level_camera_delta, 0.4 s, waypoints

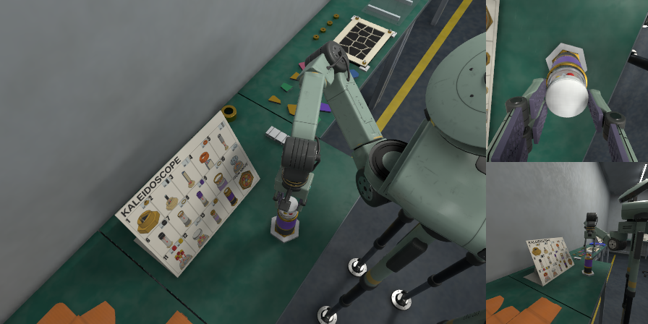R 104 897 419, 0 100 0, 93 0 -38, 46. Base. Camera 1088, -2 85 52, 100 3 0

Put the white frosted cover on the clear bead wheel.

R500510498500500500495 B499500500
